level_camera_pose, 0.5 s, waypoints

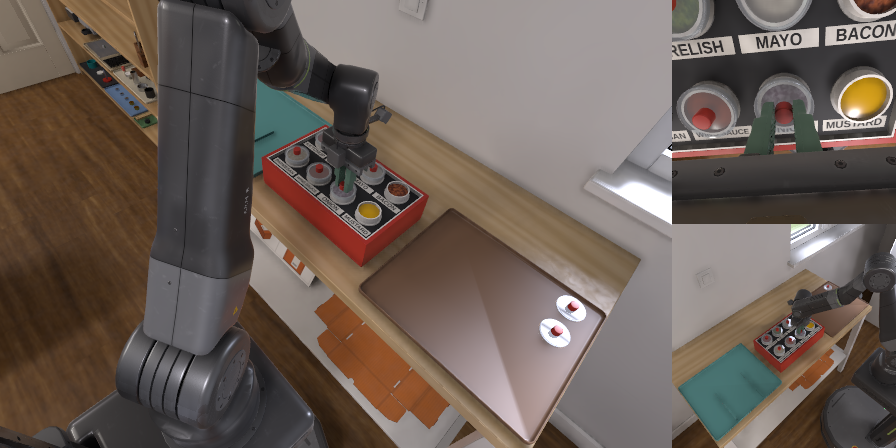R 59 571 591, 0 100 0, 70 0 -72, 16. Base. Camera 689, 5 77 64, 100 -7 0
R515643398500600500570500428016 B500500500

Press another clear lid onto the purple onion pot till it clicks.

R515645398500600500570500428008
